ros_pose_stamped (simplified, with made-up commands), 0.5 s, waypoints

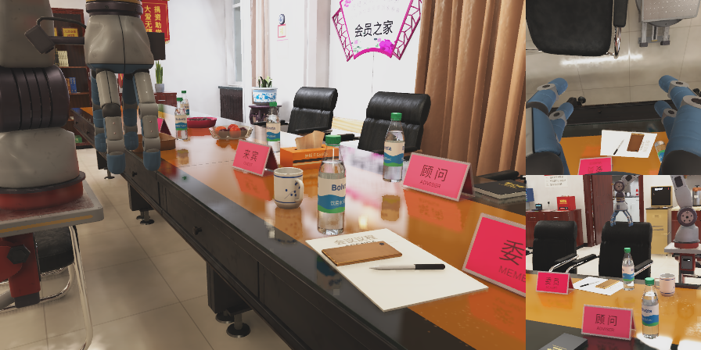R 375 -423 282, -2 0 -100, 6 100 0, 114, tips 18 -65 147, 18 65 147, -18 65 147, -18 -65 147. Camera 275 -944 373, 47 85 -24, 87 -49 -1
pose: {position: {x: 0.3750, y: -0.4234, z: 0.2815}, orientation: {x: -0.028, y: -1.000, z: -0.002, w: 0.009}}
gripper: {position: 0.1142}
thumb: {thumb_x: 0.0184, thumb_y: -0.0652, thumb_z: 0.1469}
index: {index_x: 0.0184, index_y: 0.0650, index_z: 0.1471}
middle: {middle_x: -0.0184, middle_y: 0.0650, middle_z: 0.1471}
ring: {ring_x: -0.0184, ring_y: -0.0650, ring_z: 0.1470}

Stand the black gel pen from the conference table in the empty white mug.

pose: {position: {x: 0.4961, y: -0.4173, z: 0.2176}, orientation: {x: -0.083, y: -0.996, z: -0.004, w: 0.021}}
gripper: {position: 0.0831}
thumb: {thumb_x: 0.0184, thumb_y: -0.0521, thumb_z: 0.1470}
index: {index_x: 0.0184, index_y: 0.0443, index_z: 0.1460}
middle: {middle_x: -0.0184, middle_y: 0.0443, middle_z: 0.1460}
ring: {ring_x: -0.0184, ring_y: -0.0443, ring_z: 0.1460}
